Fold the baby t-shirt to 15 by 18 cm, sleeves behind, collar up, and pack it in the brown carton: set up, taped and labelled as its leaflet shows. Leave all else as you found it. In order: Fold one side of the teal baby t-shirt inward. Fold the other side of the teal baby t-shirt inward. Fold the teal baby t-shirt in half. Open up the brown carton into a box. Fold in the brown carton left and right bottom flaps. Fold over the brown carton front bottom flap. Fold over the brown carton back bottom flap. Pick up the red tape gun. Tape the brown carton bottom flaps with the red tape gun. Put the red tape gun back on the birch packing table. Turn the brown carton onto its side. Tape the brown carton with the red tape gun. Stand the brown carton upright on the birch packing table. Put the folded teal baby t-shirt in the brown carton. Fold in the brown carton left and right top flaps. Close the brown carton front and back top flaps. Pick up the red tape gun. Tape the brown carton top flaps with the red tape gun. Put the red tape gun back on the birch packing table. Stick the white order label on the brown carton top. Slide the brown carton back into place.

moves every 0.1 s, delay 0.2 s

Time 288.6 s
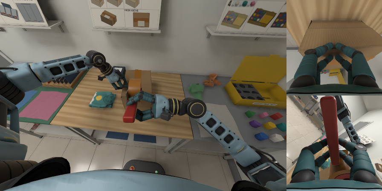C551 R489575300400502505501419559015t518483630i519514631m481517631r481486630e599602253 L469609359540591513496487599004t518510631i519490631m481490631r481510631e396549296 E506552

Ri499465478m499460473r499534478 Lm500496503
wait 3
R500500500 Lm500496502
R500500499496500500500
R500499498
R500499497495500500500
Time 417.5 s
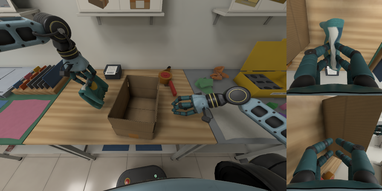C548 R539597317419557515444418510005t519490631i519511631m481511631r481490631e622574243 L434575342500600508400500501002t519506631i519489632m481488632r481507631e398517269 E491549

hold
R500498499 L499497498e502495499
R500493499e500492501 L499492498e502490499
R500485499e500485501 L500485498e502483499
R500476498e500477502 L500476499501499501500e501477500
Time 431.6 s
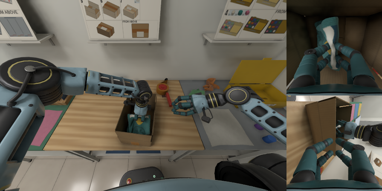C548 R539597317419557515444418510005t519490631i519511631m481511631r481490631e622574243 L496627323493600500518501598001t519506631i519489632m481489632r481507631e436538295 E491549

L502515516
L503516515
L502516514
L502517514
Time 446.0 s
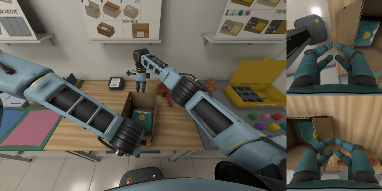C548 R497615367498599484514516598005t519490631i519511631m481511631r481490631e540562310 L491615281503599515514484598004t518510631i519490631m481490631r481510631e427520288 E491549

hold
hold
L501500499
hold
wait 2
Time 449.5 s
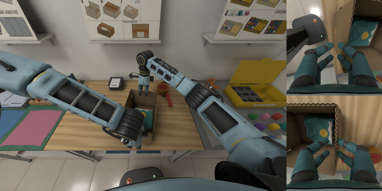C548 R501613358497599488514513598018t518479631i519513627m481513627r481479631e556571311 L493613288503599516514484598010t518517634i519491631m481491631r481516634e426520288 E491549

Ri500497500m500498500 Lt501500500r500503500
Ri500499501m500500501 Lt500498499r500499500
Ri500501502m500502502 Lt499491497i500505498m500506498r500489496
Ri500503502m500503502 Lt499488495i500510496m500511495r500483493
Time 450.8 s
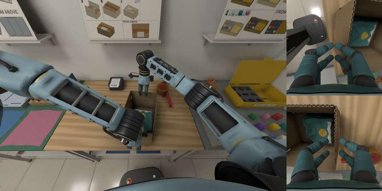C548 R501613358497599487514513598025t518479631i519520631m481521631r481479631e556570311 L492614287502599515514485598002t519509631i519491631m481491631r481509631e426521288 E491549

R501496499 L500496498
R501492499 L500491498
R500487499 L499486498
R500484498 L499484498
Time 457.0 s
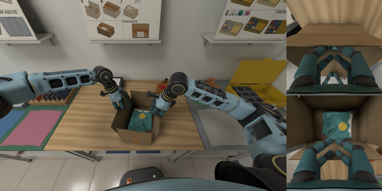C548 R517613322469595504518501598005t518489631i519510631m481510631r481490631e602576291 L474614332530595493519501598003t518509632i519490631m481491631r481509631e403542285 E491549

R508501497 L492501501
R507501498 L492501501
R505501498
hold
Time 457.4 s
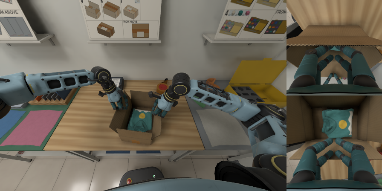C548 R519613322469595504518501598005t518489631i519510631m481510631r481490631e604575289 L471614332530595493519501598003t519509631i519491631m481491631r481509631e402542284 E491549

hold
R502500499
hold
Rr500500501
R499499499m500500501 L500499499t500499500
R497499500 L503498499
R492498500 L507497498
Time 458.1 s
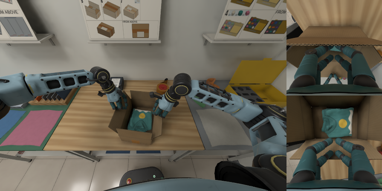C548 R520613322469595504518501598005t518489631i519510631m481510631r481490631e605575288 L471615332530595493519501598003t519509631i519491631m481491631r481509631e401543284 E491549

R488497501 L511496497
R485496502 L514495496
R483496502 L517495496
R483494502r500500499 L517494496
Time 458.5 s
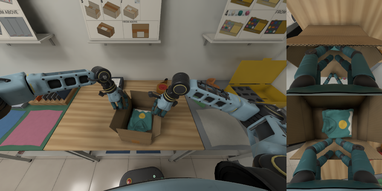C548 R518613322469595504518501598005t518489631i519510631m481510632r481490632e603576290 L472614332530595493519501598002t519509631i519491631m481491631r481509631e402542285 E491549

R485492501 L514492497
R489489500 L511489497
R493487500 L507486497
R495485500m500500499 L505485497
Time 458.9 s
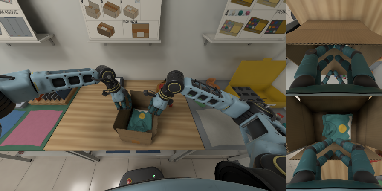C548 R513611323469595504518501598005t518489631i519510631m481510632r481490631e598577294 L478612331530595493519501598001t519509631i519491631m481491631r481509631e405541286 E491549

R497486500 L502485498
R498489499 L501489499
R499493499
hold
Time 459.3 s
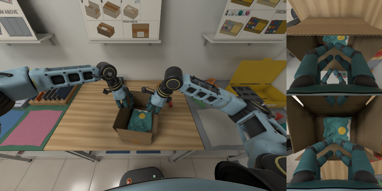C548 R511607324469595504518501598005t518489631i519510631m481510631r481490631e596576296 L480608331530595493519501598001t519509631i519491631m481491631r481509631e406539286 E491549

hold
hold
R499498504500500498500 L501498493501500501500t500502500i500499500m500499500r500501500
R497497510500500497500 L503497487501500503500
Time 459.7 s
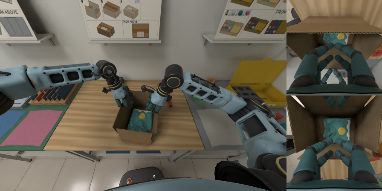C548 R510605324469595504518501598005t518489631i519510631m481510631r481490631e596575296 L480607331530595493519501598001t519509631i519491631m481491631r481509631e406539286 E491549

R495495517499500495500 L505496479501500505500
R494494523499500494500 L507496474501500506500i500499500e505485499
R494493529499500492500 L509496468501500508500
R493493534499500491500 L511495464502500509500
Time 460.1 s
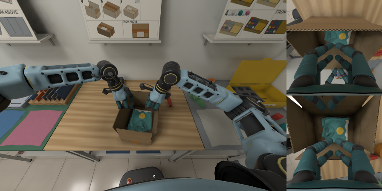C548 R510604327473596504518501598005t518489631i519510631m481510631r481490631e593575298 L481606327527596494519501598004t519510631i519490631m481490631r481510631e406537285 E491549

R492495536498500490500 L512496460503500510500
R492496538496499490500 L513497458504499510500
R492498539494498491500 L514498458506498509500
R492499540491497492500 L515499458509497507500
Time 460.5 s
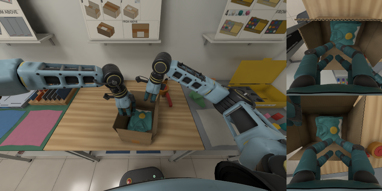C548 R508603339482598501518502598005t518489631i519510631m481510631r481490631e584572305 L484605316517599497518500598005t519511631i519490631m481490631r481510631e408531285 E491549

R492501541489497493500 L516500458511497506500
R492502540488497494500 L516500458512497506500
R494503539489497495500 L513501458512497506500
R496505537491497495500 L509502459511497505500e529477498
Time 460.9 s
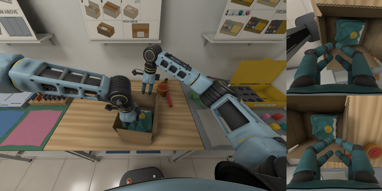C548 R505603352492599489515512598005t518489631i519510631m481510631r481490631e570567310 L489604303508599508516491598005t519511631i519490631m481490631r481510631e413523284 E491549

R500511534494498497500 L504510462e523485499
R502518529 L499517466
R503524519 L497524477
R502526509 L498526487
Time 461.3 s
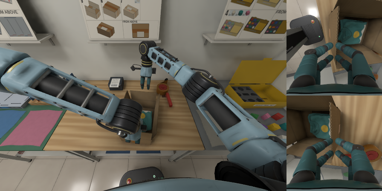C548 R504605364496597477513523596005t518489631i519510631m481510631r481490631e551559313 L492606290503598520514480597005t519511631i519490631m481490631r481510631e423516284 E491549

R501525501 L500525496
R501522497 L501522500
R501514497 L501514501
hold
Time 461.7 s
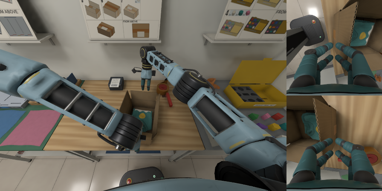C548 R505613368497597477513523596005t518489631i519510631m481510631r481490631e541558311 L491614286503598519513480597005t519511631i519490631m481490631r481510631e427517286 E491549

L500502499
hold
hold
hold
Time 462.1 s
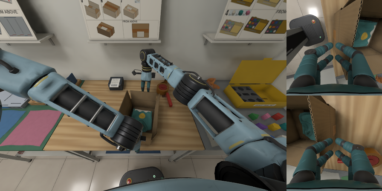C548 R505616367497597478513522597005t518489631i519510631m481510631r481490631e542560311 L491617286503598519513481597005t519511631i519490631m481490631r481510631e428519287 E491549

hold
R501499497
R501499496
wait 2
R501499497
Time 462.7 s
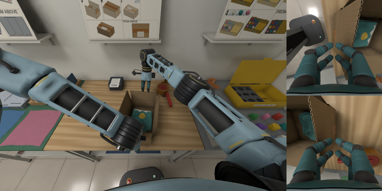C548 R505616367497597478513522597005t518489631i519510631m481510631r481490631e542560311 L491617286503598519513481597005t519511631i519490631m481490631r481510631e428519287 E491549

hold
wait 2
R500499496 L500500500
R500499494 L500500503
R500499492 L501500505
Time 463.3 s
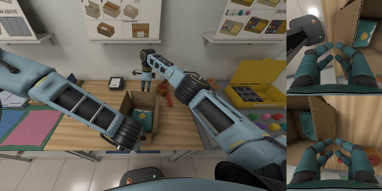C548 R505616367497597478513522597005t518489631i519510631m481510631r481490631e543561311 L491617286503598519513481597005t519511631i519490631m481490631r481510631e428519287 E491549

R500499491 L501499506
R500499490 L501499507
R500498490501500500500 L501498507
R500498490 L501498507
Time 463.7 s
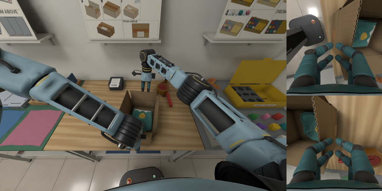C548 R505616366497598478513522597005t518490631i519510631m481510631r481490631e546562312 L491617288503598519513481597004t519510631i519490631m481490631r481510631e428519287 E491549

R499498490 L501498506r500501500
R499498490 L501499506
R499498490r500500501 L501499507499500500500
R499499490 L501499507
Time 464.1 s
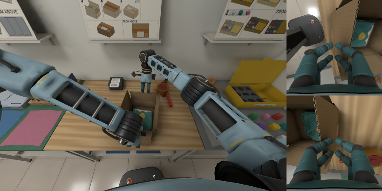C548 R505615363497598479513521597004t518490631i519510631m481510631r481490631e551565312 L492616290503598519513481597004t519510631i519490631m481490631r481509631e427520287 E491549

R499499490501500500500t501499500r500499501 L501499507
R499500491t501498500 L501499507r500502501
R499500491 L501500507r500503501
R499500491r500497501 L501500507499500500500t500502501
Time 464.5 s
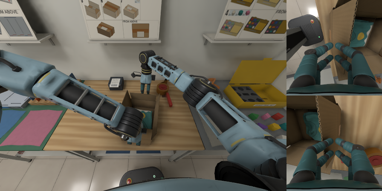C548 R504615361497598479513521597003t518491631i519510631m481510631r481491631e554566312 L492616293503598518513481597004t519509631i519490631m481490631r481509631e427520288 E491549

R499500490t500497501 L501500508
R499500490501500499500 L501500508
R499501490e506500500 L501501507r500504501
R499501490t499497502r500496501 L501501507t499503501
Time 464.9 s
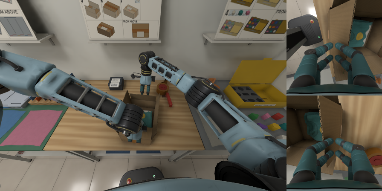C548 R504615358497598480513520597003t519491630i519510631m481510631r481491631e556568312 L492616295503598518514482597004t519509631i519490631m481490631r481509631e426521288 E491549

R499501490t499496502 L501501507499500501500
R499501490 L501501507
R499501490 L501501507
R499501491501500500500 L501502507t500502500
